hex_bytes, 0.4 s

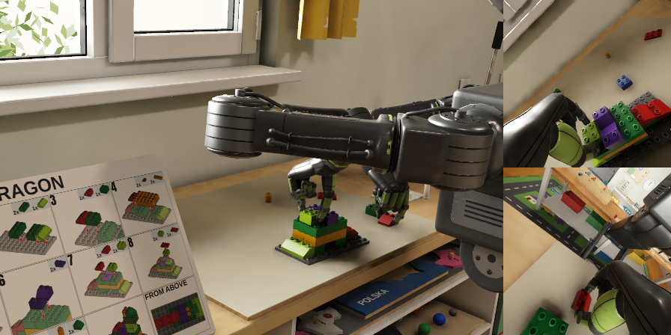R 348 529 1448, 1 100 0, 71 0 -71, 15, tips 15 26 124, 15 67 125, 7 44 63, -10 41 57, -22 42 51. L 147 459 1262, 0 100 2, 68 1 -73, 18, tips 14 -24 125, 15 -71 125, 7 -45 63, -10 -42 56, -22 -41 51. Base. Camera 558, 2 28 96, 100 -6 0

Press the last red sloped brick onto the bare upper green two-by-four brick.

800800800800800800FFB8008008008008008008008008008058137F28008008007F99076DC6397E6817B0C7FF8598018007C780080081887B80281285E7FD80A845800800800
